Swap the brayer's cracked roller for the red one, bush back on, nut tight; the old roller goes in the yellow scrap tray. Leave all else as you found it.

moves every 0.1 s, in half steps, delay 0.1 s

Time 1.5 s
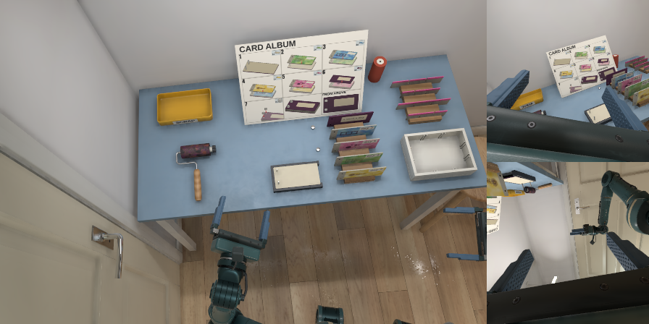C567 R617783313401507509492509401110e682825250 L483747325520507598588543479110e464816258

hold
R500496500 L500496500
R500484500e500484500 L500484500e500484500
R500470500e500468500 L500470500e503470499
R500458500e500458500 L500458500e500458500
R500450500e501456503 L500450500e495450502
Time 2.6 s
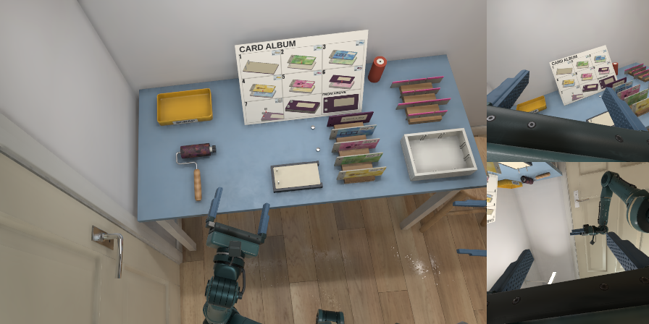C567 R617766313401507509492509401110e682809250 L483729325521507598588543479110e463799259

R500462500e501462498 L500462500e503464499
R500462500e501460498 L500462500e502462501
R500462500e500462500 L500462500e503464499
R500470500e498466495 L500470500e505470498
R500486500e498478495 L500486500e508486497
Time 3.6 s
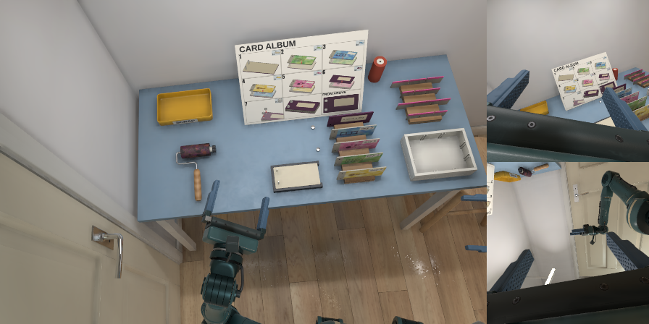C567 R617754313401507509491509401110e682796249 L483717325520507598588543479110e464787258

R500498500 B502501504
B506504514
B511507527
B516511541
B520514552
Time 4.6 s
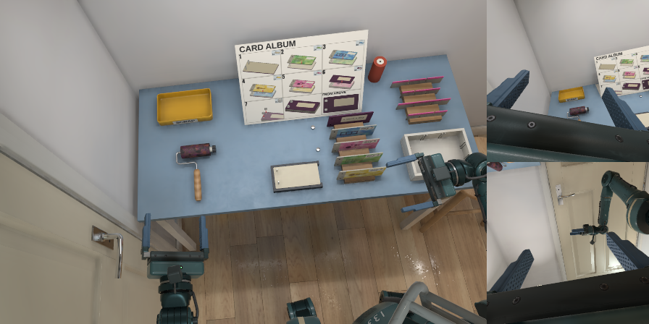C567 R574754339403507478522509403110e658795294 L443717309490507599590543506110e446786241

B526518567
B524517560
B520514550
B515510540
B510507527
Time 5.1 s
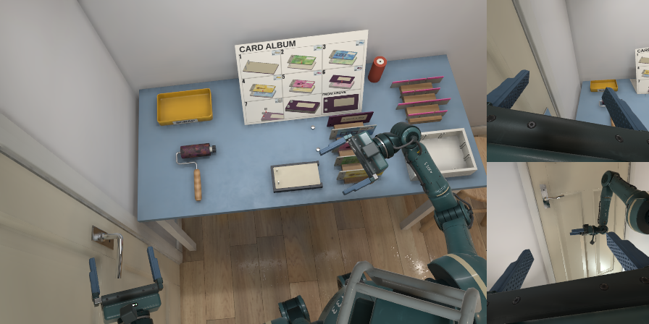C567 R537754349410507456544509411110e628795326 L417718290467507594586543527110e435786223

B505503514
hold
hold
hold
hold
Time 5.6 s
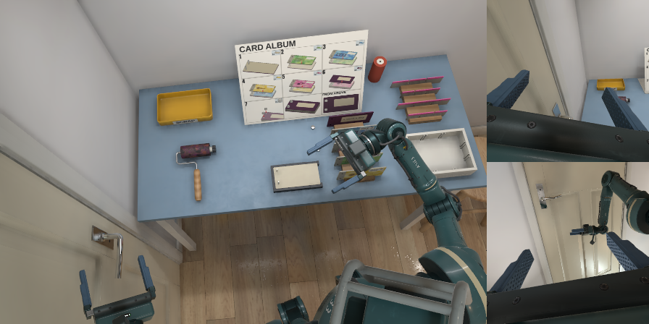C567 R532754349412507453547509412110e621795332 L414717286464507593585543530110e434786219

hold
hold
R519508502505502489460 L500500500500500500460
R535514504510504476460 L500500500500500500460
R546518505514506469460 L500500500500500500460
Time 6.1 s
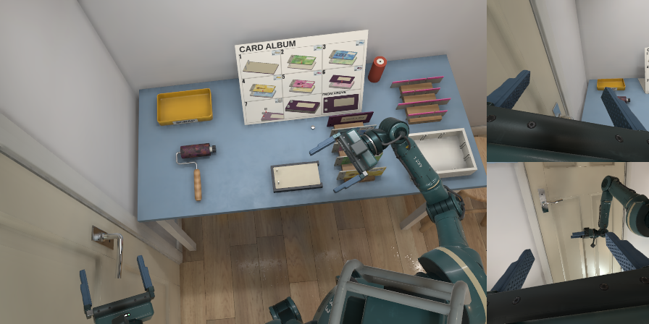C567 R535755349412513454547508412103e623794332 L413717286464507593585543530103e434786219

R551520507513506466460 L500500500500500500460
R553520508513506466460 L500500500500500500462
R553520508514508467465
R554520506515508465500
R556520507515508465500
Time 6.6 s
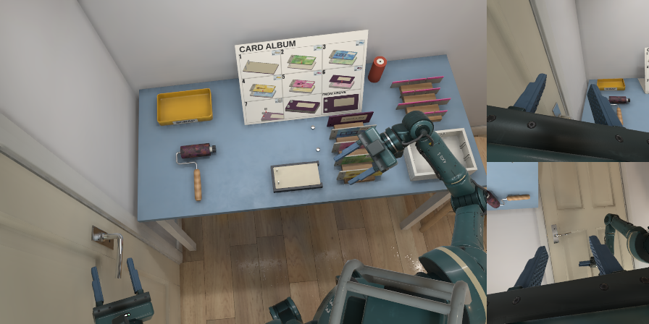C567 R549760351419546464543505410058e637784334 L414717286464507593585543530058e434787219

R555520509516510468500
R555518509516510468500
R555518509516510468500
R555518509516510468500
R557516509516512468500
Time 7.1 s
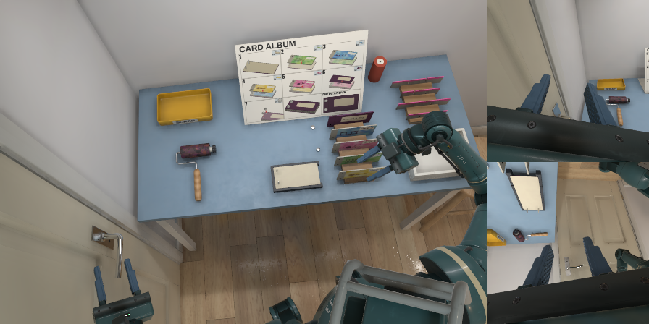C567 R565765353435574481535507407046e648773333 L414717286464507593585543530051e434786219

R557514509517512470500
R557516509519512471500
R557516509518512469500e539454480
R557514509518512469500
R559512510519514471500
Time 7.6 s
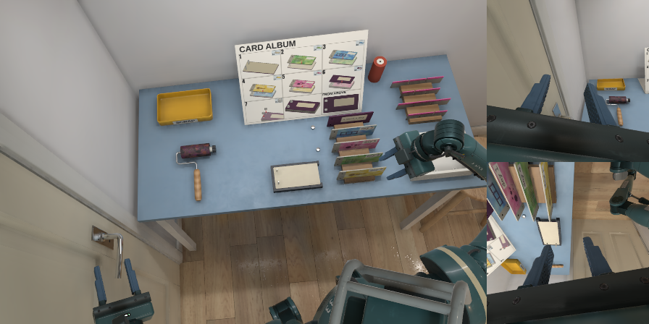C567 R581770356459591502527514405046e658763328 L414717286464507593585543530051e434786219

R559514510521514472500
R559514510521514472500
R559512510521514472500
R557510509520512474500
R551508507519512476500
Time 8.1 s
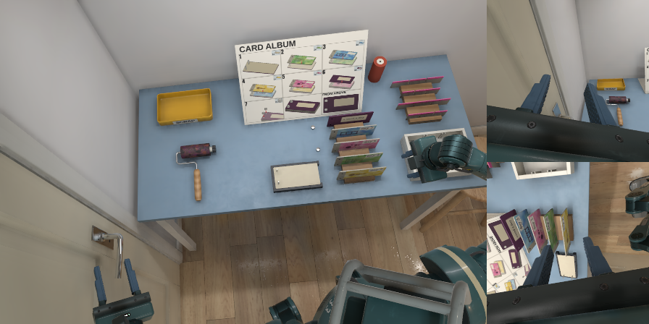C567 R597773359487596524520527406046e666755321 L414717286464507593585543530051e434786219

R541506507517510481500
R524504504509504489500
hold
R500500500500500500500
hold
hold
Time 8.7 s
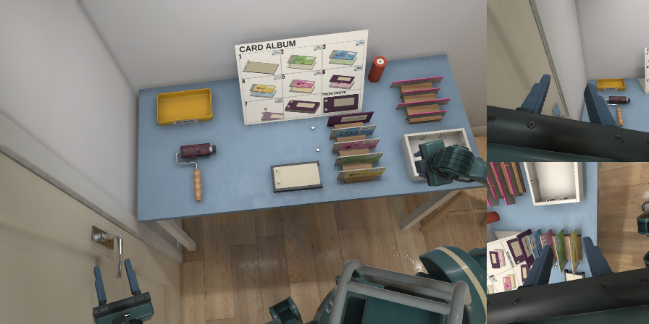C567 R604774360499594534518534408046e670750316 L414717286464507593585543530051e434786219

L499502502
L499504508499502497500
L500510515498502495500
L499516523500502491500e502506512
L499522532500504489500e503510519
L500526541498506488500e503510519
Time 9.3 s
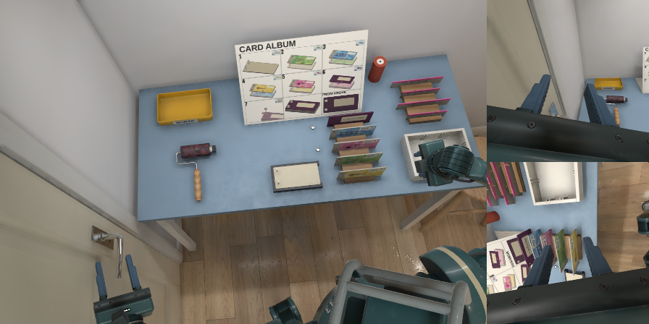C567 R604774360499594534518534408046e670750316 L413719289465509593587540529051e434787220

L503532549497508486500e505510519
L506536557496508483500e503510523
L511542566495508482500e504510526
L517546571495510482500e505510528
L524552576494512480500e506512531
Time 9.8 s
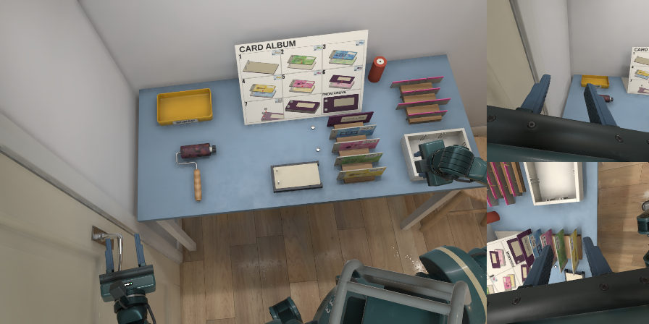C567 R604774360499594534518534408046e670750316 L415729304474516595594527521051e435790226

L530556583492512479500e507512534
L539558587491512481500e508512536
L550564590490512483500e509512539
L561566590490514483500
L570566589487514484500
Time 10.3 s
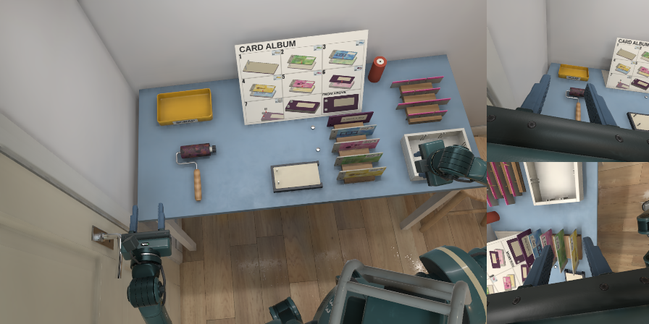C567 R604774360499594534518534408046e670750316 L425744328489527596599510508051e437793236

L582568588487514485500e511506544
L592570584486516487500e512506542
L597572577487516490500e514504543
L603570569486516492500e515504541
L609570560487516494500e515502541
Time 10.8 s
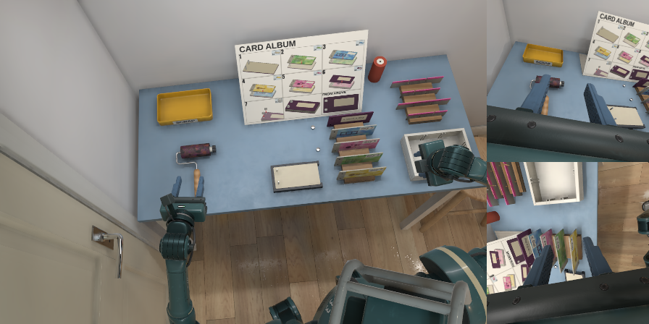C567 R604774360499594534518534408046e670750316 L448763352507539592600497493051e440795248

L610568552486516498500e513500541
L608568543487516499500e514498539
L606566533488516502500e513498536
L603562525488514503500e513496536
L597560518489514504500e513494534
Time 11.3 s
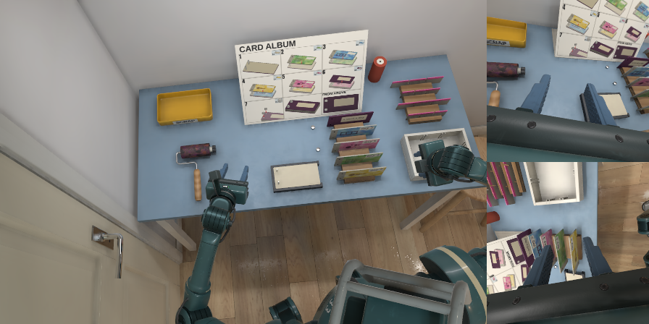C567 R604774360499594534518534408046e670750316 L479782365522550584597494479051e444795260

L589558510491514505500e511494529
L579554504491512505500e510494526
L569548502493510506500e511494524
L562544498495510507500e510494522
L552540496495510507500e507494518
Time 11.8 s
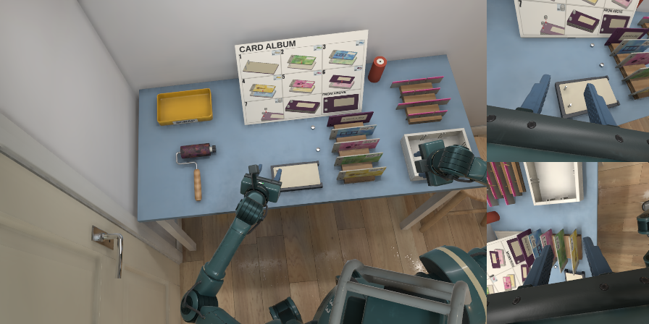C567 R604774360499594534518534408046e670750316 L503797368528558576595496468051e448793268

L544534495496508505500e506494516
L535526495496506505500e505496513
L524520495497506503500e505498509
L514512497499504502500e502498505
L507506499e501498503
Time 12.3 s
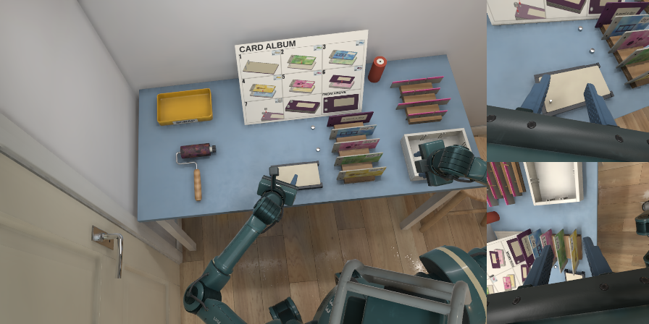C567 R604774360499594534518534408046e670750316 L514806367531563572592500461051e450792272

hold
hold
hold
B503500506
B511499518
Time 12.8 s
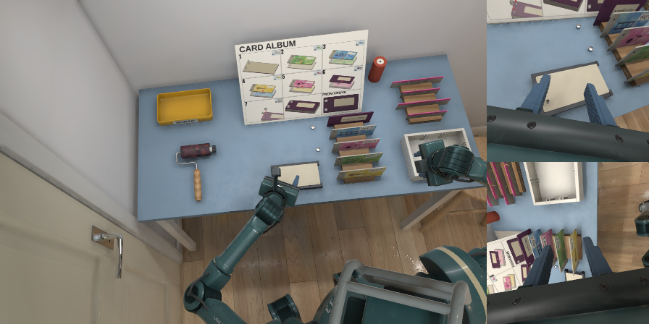C567 R604774360499594534518534408046e670750316 L515807367531563572592500461051e450792273

B521499533
B529499546
B535499557
B540499564
B543500568
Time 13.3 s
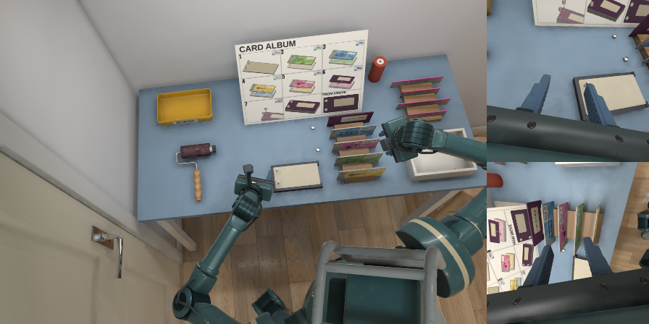C567 R579774380494594533533534412046e654750343 L490806372519563576597500476051e442792269

B543500569
B541500567
B538499561
B532499552
B524500540
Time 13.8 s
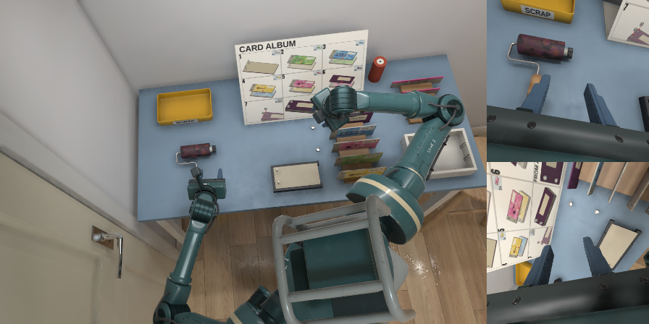C567 R534774402486594531554533423046e615750386 L450807372499563578600500501051e430792260

B516500527
B507500512
hold
hold
hold
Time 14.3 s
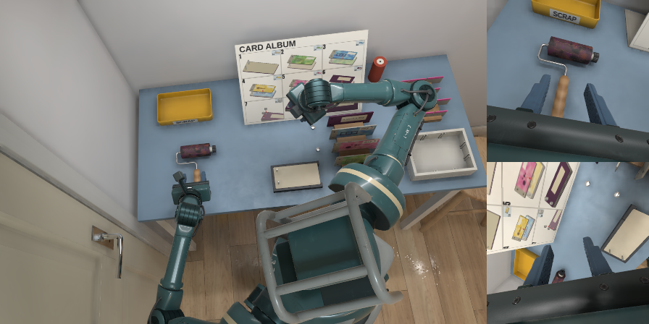C567 R522774406483594530559534427046e600750398 L439807370494563578600500508051e426792256

hold
hold
hold
L497530523
L492558543500502500500
L493570545
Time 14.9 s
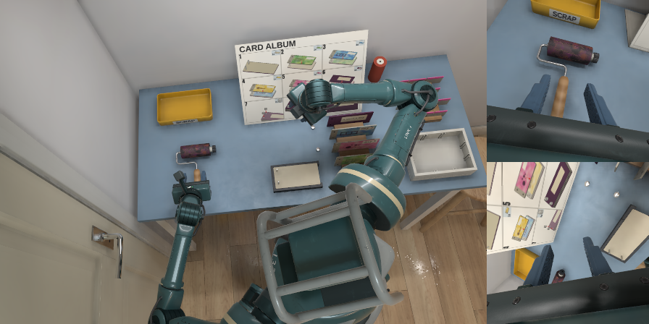C567 R522774405483594530559534427046e600750398 L439809372494563578600500508051e427792258

L494568539500502500500
L496554524
L498536510500502500460
L499520502499500502460
L500506500499500502460
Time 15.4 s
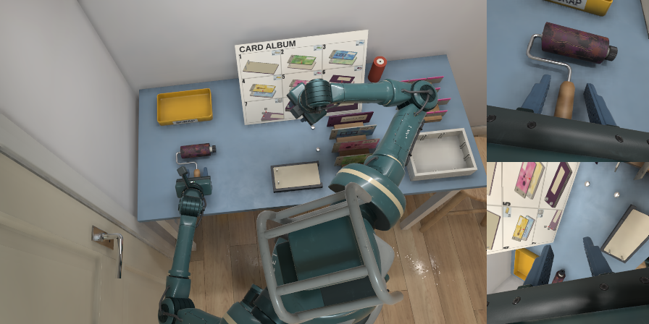C567 R522774406483594530559534427046e600750398 L438825381496563578600500506046e432796263

L500500500500500500463
L500500500
hold
hold
hold
R476494494497508501500 L500476500
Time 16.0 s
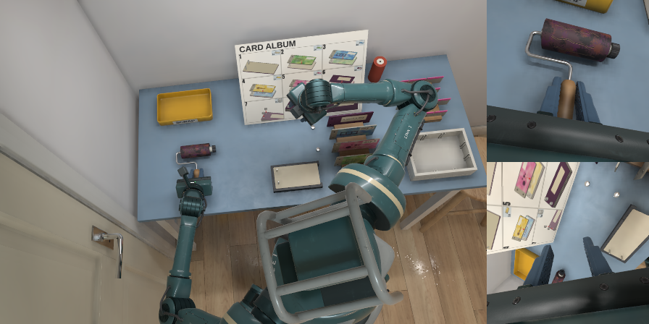C567 R522774406483594530559534427046e600750398 L438825381495563577600500506021e432796263

R452488486492518503500e416542538 L500450500501500498500
R435486483490522502500e398524539 L499442502506496492500
R434486480492524503500e406506531 L501448498511494485500
R431490479492524503500e415488524 L501460494513490480500
R430492480492524503500e420480518 L501470494515488471500
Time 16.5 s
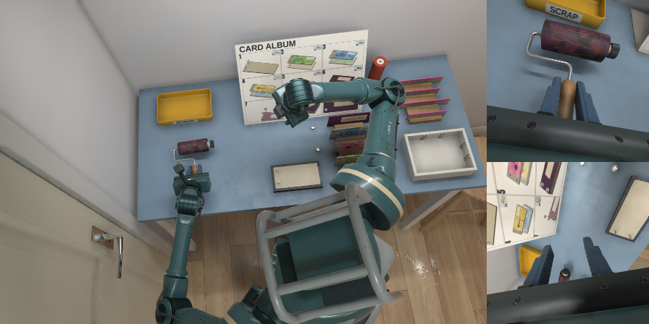C567 R509772402486596526546530416046e580756406 L438815381497561579599494508021e430794263

R430492480490526502500e425478513 L503478493516488468500
R431494479490526502500e422482508 L501478492515488470500
R431494479492524503500e429478504 L500480489515488470500
R431494479492524503500e435470500 L500478489516490468500
R430494480492526503500e438460497 L500478489514490467500
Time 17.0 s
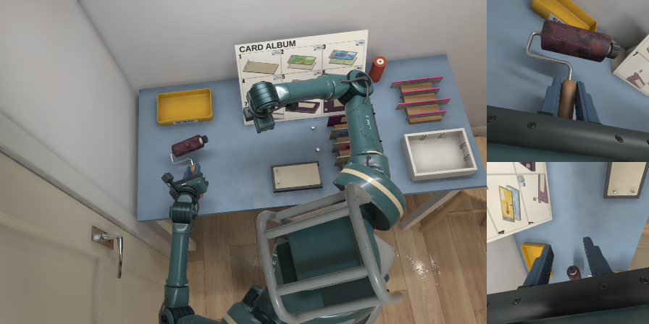C567 R489770397490597520523522405046e558750409 L438808378504550587592464517021e432799257

R430496480492526503500e442458492 L499482487514490467500e505508489
R430498480492524503500e444458489 L498484484514492467500e509510474
R431498479491524500500e441460485 L498486484514492467500
R431498479491526500500e441458481 L498488484513494466500
R432500481493526501500e442460477 L497490481513494466500
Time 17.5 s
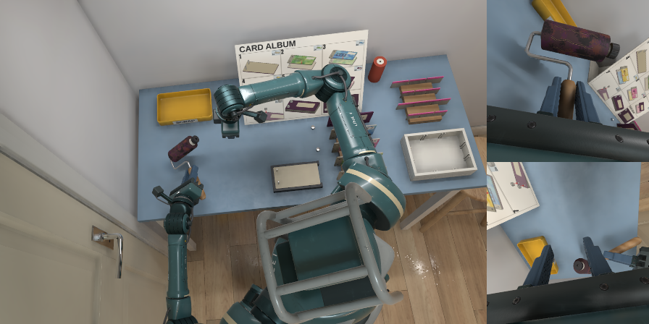C567 R470769391493599514499514401046e540739406 L437804374510536593573434518021e435802250

R432502481495526502500e441474474 L495494481513494466500
R430502480493526501500e437488470 L497494481513496464500
R430504480493524501500 L497498481511498465500
R430508480494526499500 L495502481511498465500
R431512479494526499500 L495502482511498465500
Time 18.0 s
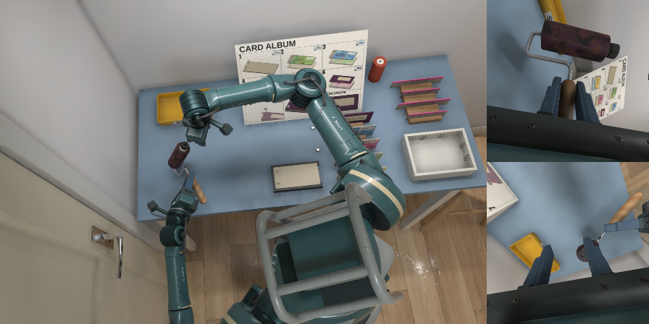C567 R450769386496600508474507404046e523732398 L436802369516522596546412512021e438805242

R433516479494526499500 L496504483511498465500
R436520481494526499500 L496504483511500465500
R440526483494524499500 L498506484511500465500
R452530486496520500500 L497504486510500467500
R467532490498518499500 L498504488507502473500
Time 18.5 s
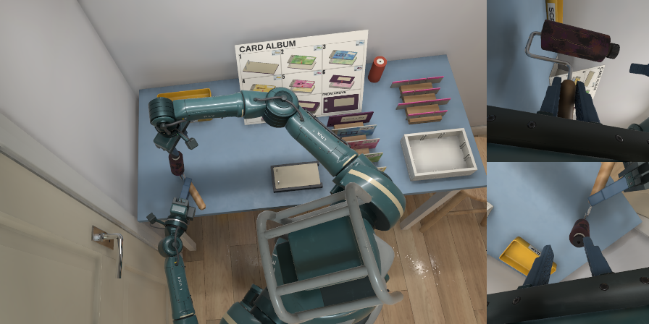C567 R431774380499600502451501413046e505734385 L435804364520506598513401503021e443809238

R480528496498514499500 L501502494505502485500
R488522497497508501500
R496512498
R500502500500502500500
hold
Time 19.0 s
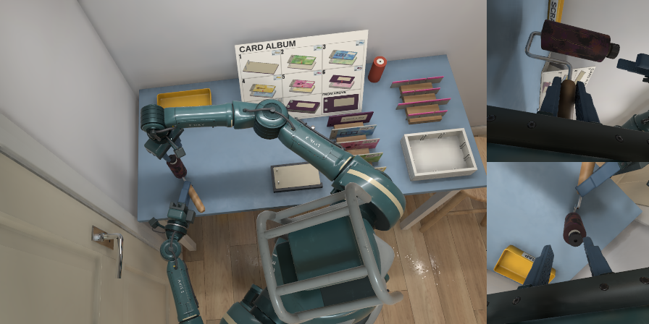C567 R426781379500600500441500419046e500737380 L435804362522500598500400500021e447811238

hold
R494514498498498499494 L500498500
R489528495496500498500
R485534494496500498500
R487534494
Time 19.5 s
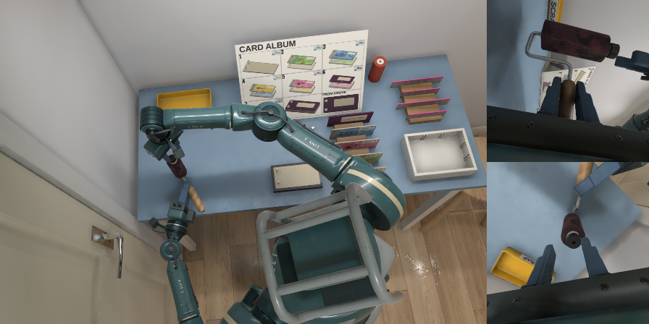C567 R425784378501600498441499419040e499738378 L435804362522500598500400500021e447811238

R493528497498500499500
R498520499498500499460
R499512497
hold
R500500500
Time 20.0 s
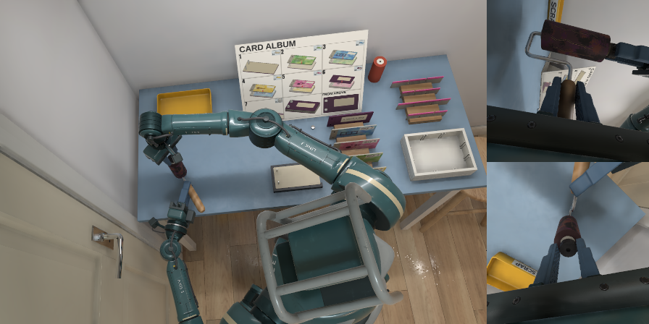C567 R423791378502600497441498419025e497742376 L435804362522500598500400500021e447811238

hold
hold
R500500500499458502500
R500500500498412504500
R500500500499398502500
R500500500499396502500
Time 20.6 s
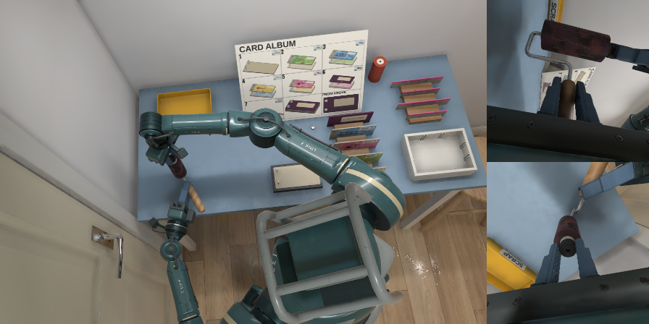C567 R423791378501600497470497405024e497742376 L434804362521500598500400500021e447811237

R500500500498396504500
R500500500498396504500
R500500500499398502500
R501500498497398501500
R501500498497396501500
